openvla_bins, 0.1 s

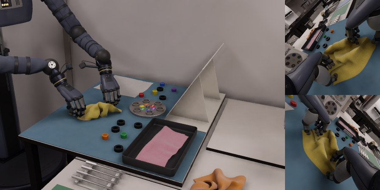R -293 74 1413, -1 91 41, 89 20 -41, 38, tips 15 21 124, 21 70 125, 4 78 125, -12 71 122, -27 73 109. L -165 41 1491, -2 91 41, -38 -39 84, 24, tips 16 -31 123, 21 -71 125, 4 -69 125, -12 -67 122, -28 -69 109. Base. Camera 670, 2 -91 -41

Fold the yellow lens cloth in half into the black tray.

128 128 128 128 128 128 70 128 129 128 128 127 128 128 127 128 128 128 128 128 127 128 128 128 128 128 128 128 51 128 131 128 128 127 128 128 128 128 128 127 128 128 127 128 128 128 128
